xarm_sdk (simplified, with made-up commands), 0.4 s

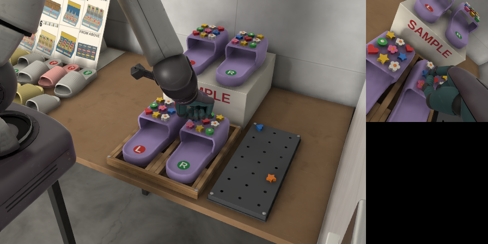R 425 -186 96, -5 0 -100, 100 0 -5, 0, tips 33 78 94, 28 106 123, 6 40 64, -10 38 58, -22 38 54. Base. Camera -233 -516 656, 71 37 -59, 46 -89 0
arm.set_servo_cartesian([425.5, -185.7, 96.3, -176.9, -0.1, 90.1])
arm.set_gripper_position(0)
arm.move_thumb(32.5, 77.9, 94.1)
arm.move_index(27.7, 105.8, 123.0)
arm.move_middle(5.6, 39.9, 64.0)
arm.move_ring(-9.7, 37.6, 58.3)
arm.move_little(-22.1, 37.5, 54.5)
base.move(0.0, 0.0, 0.0)

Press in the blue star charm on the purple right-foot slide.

arm.set_servo_cartesian([422.7, -186.9, 77.2, -176.9, 0.0, 90.1])
arm.move_thumb(32.5, 77.8, 94.0)
arm.move_index(28.6, 109.9, 121.3)
arm.move_middle(5.7, 39.5, 64.0)
arm.move_ring(-9.7, 37.6, 58.2)
arm.move_little(-21.8, 37.7, 54.9)
base.move(0.0, 0.2, 0.0)
